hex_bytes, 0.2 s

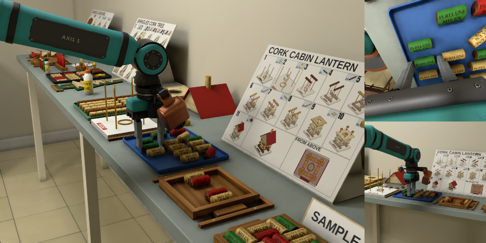R -85 400 1058, 0 100 0, 89 0 46, 50. Camera 431, 0 31 95, 100 0 0

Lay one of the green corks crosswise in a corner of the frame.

800800800800800800A25
